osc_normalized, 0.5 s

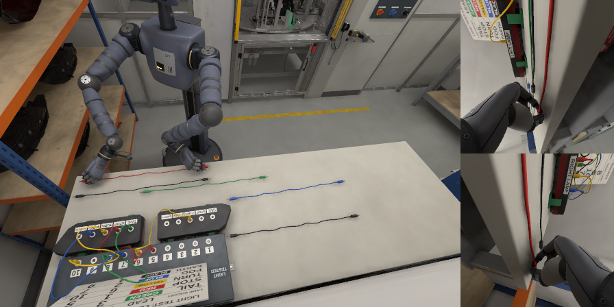R 709 -88 12, 50 -64 -58, 80 59 4, 0, tips 14 37 124, 16 59 126, 7 44 67, -10 40 59, -21 40 54. L 391 356 11, -45 67 -59, -81 -59 -4, 0, tips 14 -37 124, 15 -59 126, 6 -45 67, -10 -40 59, -21 -40 53. Base. Camera 888 689 908, -57 -21 -79, -43 90 6

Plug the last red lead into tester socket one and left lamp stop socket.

[-0.009, 0.021, 0.205, 0.043, -0.006, -0.027, 1.00, -0.002, -0.011, 0.008, -0.007, 0.016, 0.011, 0.000, 0.007, -0.017, 0.001, 0.004, -0.009, -0.004, 0.012, -0.010, 0.017, -0.023, 0.205, -0.022, -0.020, -0.001, 1.00, -0.001, 0.034, 0.013, -0.004, -0.035, 0.018, 0.001, -0.001, -0.023, 0.000, -0.006, -0.011, -0.005, -0.011, -0.014, 0.000, 0.000, 0.000]
